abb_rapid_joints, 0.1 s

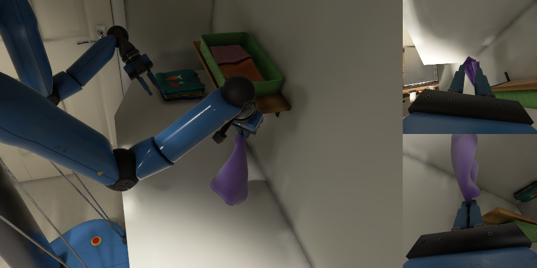R joints -6 28 99 16 -103 -29, 634 -95 1164, 35 31 -88, -67 74 -1, 9. L joints 34 -8 122 51 -104 -98, 423 243 1093, 45 -61 -65, 89 27 36, 26. Torso joints 842. Base. Camera 304 -658 1759, 24 68 -70, 96 -27 7
T_ROB_R: MoveAbsJ [-6.2,27.7,98.9,16.0,-102.7,-29.1], vmax, fine, tool0;
T_ROB_R: g_MoveTo 9.2;
T_ROB_L: MoveAbsJ [33.9,-7.7,122.1,51.2,-103.9,-98.0], vmax, fine, tool0;
T_ROB_L: g_MoveTo 25.7;
Set_torso [841.7];
Set_base [0.0,0.0,0.0];

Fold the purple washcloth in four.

T_ROB_R: g_MoveTo 5.1;
Set_base [0.0,-0.1,0.0];
